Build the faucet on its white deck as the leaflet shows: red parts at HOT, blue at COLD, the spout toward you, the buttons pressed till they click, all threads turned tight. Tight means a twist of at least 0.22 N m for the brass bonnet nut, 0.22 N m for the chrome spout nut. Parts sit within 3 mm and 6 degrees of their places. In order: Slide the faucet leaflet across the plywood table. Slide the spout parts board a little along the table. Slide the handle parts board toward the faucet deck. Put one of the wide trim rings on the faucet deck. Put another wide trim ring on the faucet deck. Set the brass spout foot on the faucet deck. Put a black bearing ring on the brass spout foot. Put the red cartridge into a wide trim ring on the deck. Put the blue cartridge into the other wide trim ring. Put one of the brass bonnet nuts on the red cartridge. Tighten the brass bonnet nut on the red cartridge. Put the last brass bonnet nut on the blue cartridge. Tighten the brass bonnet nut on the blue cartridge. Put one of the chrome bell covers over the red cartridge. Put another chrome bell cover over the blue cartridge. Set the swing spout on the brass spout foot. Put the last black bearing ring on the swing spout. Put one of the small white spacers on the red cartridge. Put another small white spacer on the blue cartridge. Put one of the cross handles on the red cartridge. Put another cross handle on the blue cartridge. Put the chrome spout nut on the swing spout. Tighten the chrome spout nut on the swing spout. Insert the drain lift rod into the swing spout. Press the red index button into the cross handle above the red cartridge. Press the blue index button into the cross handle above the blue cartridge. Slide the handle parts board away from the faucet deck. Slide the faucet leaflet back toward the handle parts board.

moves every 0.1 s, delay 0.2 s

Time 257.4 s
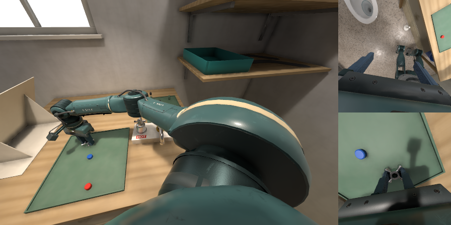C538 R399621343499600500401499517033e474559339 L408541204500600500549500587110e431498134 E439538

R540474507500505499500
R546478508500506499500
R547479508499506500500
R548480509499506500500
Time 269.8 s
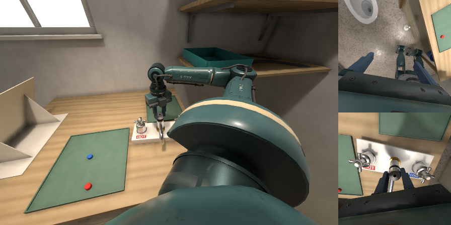C538 R490592361499600500590500543032e565541351 L408541204500600500549500587110e431498134 E439538

R500501499500552500500
R499501499500552500500
R499501499500552500500
R499500499500552500500
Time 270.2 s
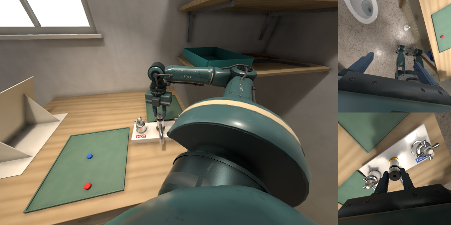C538 R491592361499600500594501467032e565541350 L408540204500600500549500587110e431498134 E439538

R499500499500552501500
R499500500500548501500
R499500500500530500500
R499500500500511500500
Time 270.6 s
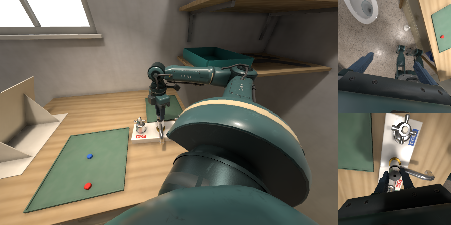C538 R491592361499600500543501410032e565541350 L408540204500600500549500587110e431498134 E439538

hold
hold
R499500500500499500510
hold
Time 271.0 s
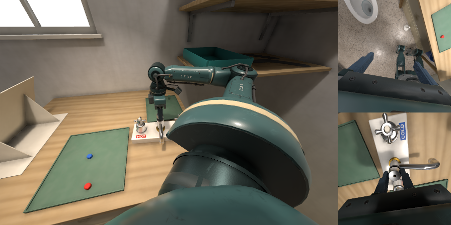C538 R491592361500600500517500402032e565541350 L408540204500600500549500587110e431498134 E439538

hold
hold
R499500500
hold
R500500500500496500500
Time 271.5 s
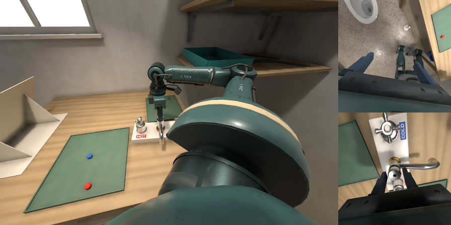C538 R491592361500600500518500402042e565541350 L408540204500600500549500587110e432498134 E439538

R500500500500477500500
R500500500500457500500
R500500500500447500500
R500500500500445500500
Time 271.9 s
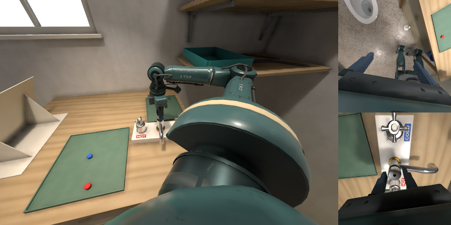C538 R490592361500600500541500409042e565541351 L408540204500600500549500587110e431498134 E439538

R500500500500445500500
R500500500500445500500
R500500501500445500500
R500500501500446500500
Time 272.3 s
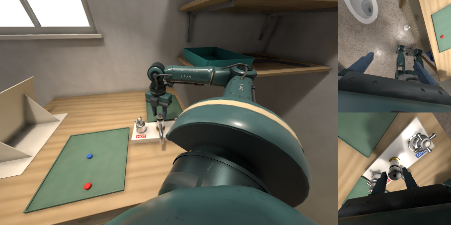C538 R490592361500600500595500467042e565541351 L408540204500600500549500587110e431498134 E439538

R500500500500446500500
R500500500500445500500
R500500500500445500500
R500500500500445500500
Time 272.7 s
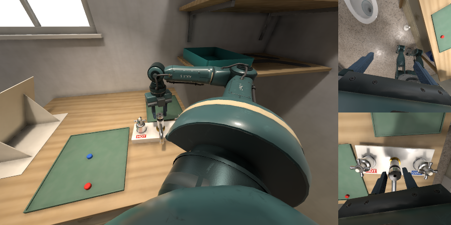C538 R490592361500600501588500547042e565541351 L408540204500600500549500587110e431498134 E439538

R500500499500445500500
R500500499500445499500
R500500500500445499500
R500500500500445500500
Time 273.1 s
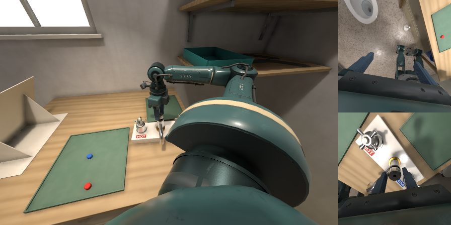C538 R490592361500600501525499597042e565540350 L408540204500600500549500587110e431498134 E439538

R500500500499445500500
R500500500499445500500
R500500500500445500500e500503501
R500500500500445500500
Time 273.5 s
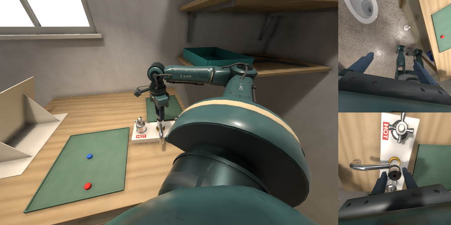C538 R490592361500600500446500584042e565540351 L408540204500600500549500587110e431498134 E439538

R500500500500445500500
R500500500500445500500
R500500500500445500500
R500500500500445500500
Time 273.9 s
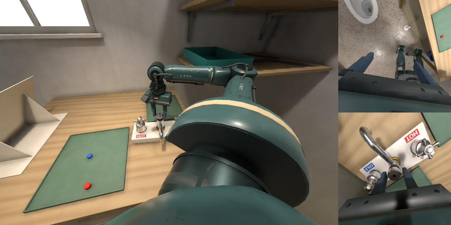C538 R490591361499600501401499517042e565540350 L408540204500600500549500587110e432497134 E439538

R500500500500445500500
R500500500500445499500
R500500500500446499500
R500500500500449500500
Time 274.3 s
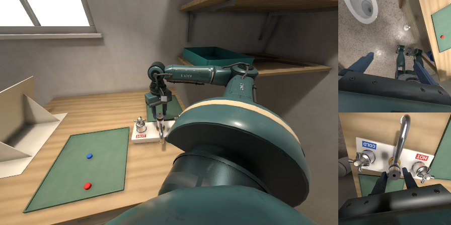C538 R490591361499600501421500439042e565540350 L408540204500600500549500587110e432497134 E439538

R500500500500468500500
R501500500500488500500
R500501500
hold
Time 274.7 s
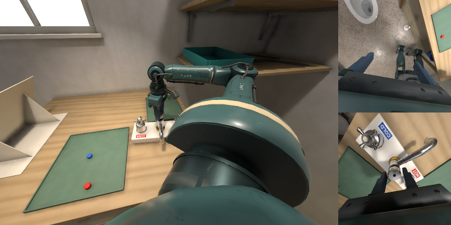C538 R490591361499600501468501405042e565540350 L408540204500600500549500587110e432497134 E439538

hold
R500500500500501500460
R500500500500501500460
R500500500500500500461
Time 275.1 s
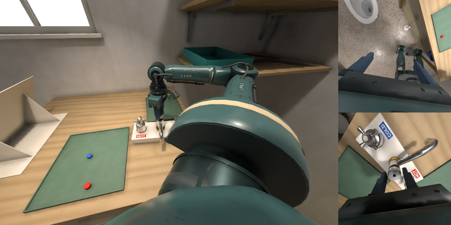C538 R490591361499600501469500405042e565540350 L408540204500600500549500587110e432497134 E439538

hold
R500500500500504500500
R500500500500523500500
R500500500500543500500
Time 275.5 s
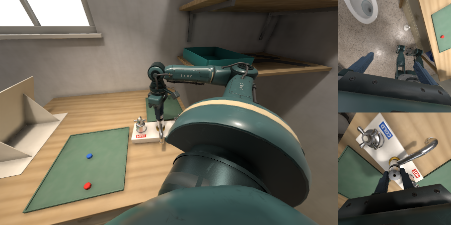C538 R490591361499600501468500405032e565540350 L408540204500600500549500587110e432497134 E439538

R500500499500553500500
R500500499500555500500
R500500499500555500500
R500500499500555500500
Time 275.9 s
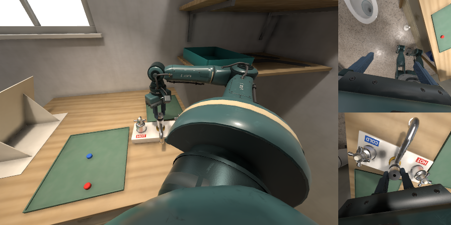C538 R491592361499600501418500443032e565540350 L408540204500600500549500587110e432497134 E439538

R499500499500555500500
R499500499500555500500e500504501 Le500499500
R499500499500554500500
R499500499500554500500
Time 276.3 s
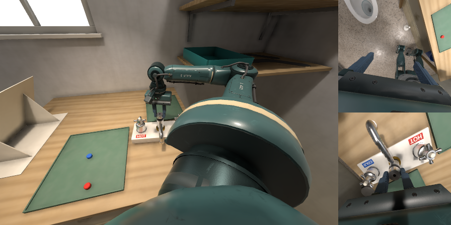C538 R491592361500600501403500522032e565540350 L408540204500600500549500587110e432498134 E439538

R499500499501555500500
R499500500501555500500
R498500500500555500500
R498500500501555500500
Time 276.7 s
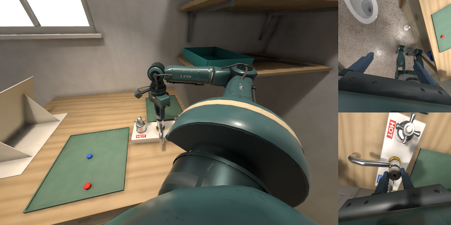C538 R491592361500600500450500587032e565541350 L408540204500600500549500587110e432498134 E439538

R498500500501555500500
R498500500501555500500
R498500501501555500500
R498500501501555500500
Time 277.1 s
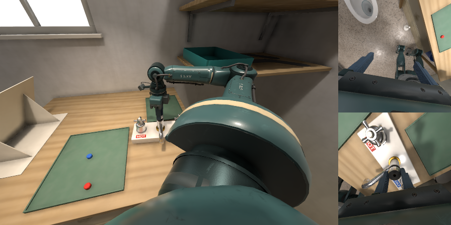C538 R491592361500600500529500596032e565541351 L408540204500600500549500587110e431498134 E439538

R499500501501555500500
R499500501501555500500
R499500501501555500500
R499500501501555500500
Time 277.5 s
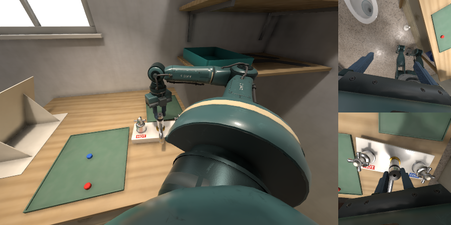C538 R491592361500600500590501543032e565540350 L408540204500600500549500587110e432498134 E439538

R499500501501555500500
R499500501501555499500
R500500501501555499500e499504501 Le500499500
R500500501500555500500
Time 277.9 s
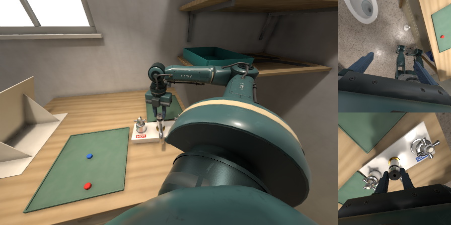C538 R491592361499600500593501463032e565540350 L408540204500600500549500587110e432498134 E439538

R500500501500555500500
R500500501500552499500
R500500500500532500500
R500500500500512500500
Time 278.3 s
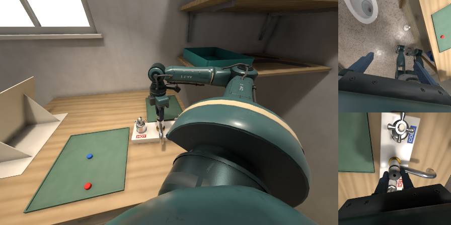C538 R490592361499600500537501407032e565541350 L408540204500600500549500587110e432498134 E439538

hold
hold
R500500500500499499510
hold
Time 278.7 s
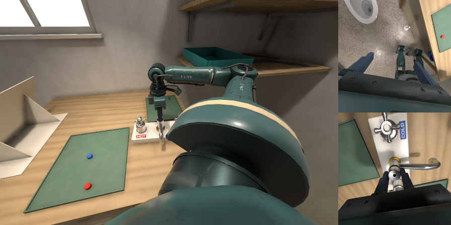C538 R490592361499600500517501402032e565541350 L408540204500600500549500587110e432498134 E439538

R500500500500500500500
hold
R501500500500496500500
R500500500500477500500
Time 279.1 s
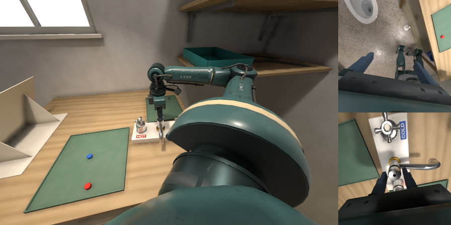C538 R490592361499600500518501402042e565541350 L408540204500600500549500587110e432498134 E439538

R500500500500457500500
R500500500500447500500
R500500501500445500500
R500500501500445500500
